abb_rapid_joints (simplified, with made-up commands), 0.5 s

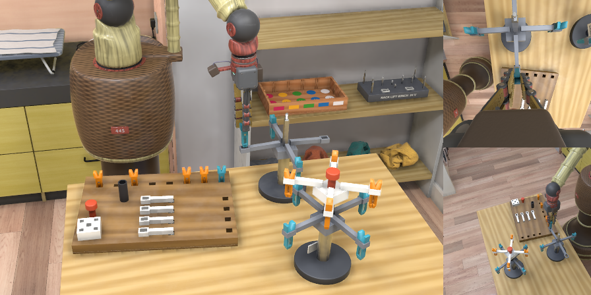R joints -35 26 21 76 2 56 -65, 572 393 242, 0 3 -100, 99 16 0, 13. Torso joints 276. Camera 1973 252 1059, -84 5 -54, 6 100 0
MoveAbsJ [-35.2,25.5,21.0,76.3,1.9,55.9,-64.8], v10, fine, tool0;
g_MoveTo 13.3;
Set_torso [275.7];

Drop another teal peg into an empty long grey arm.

MoveAbsJ [-35.2,26.1,21.6,76.5,1.9,54.5,-64.8], v30, fine, tool0;
g_MoveTo 9.5;
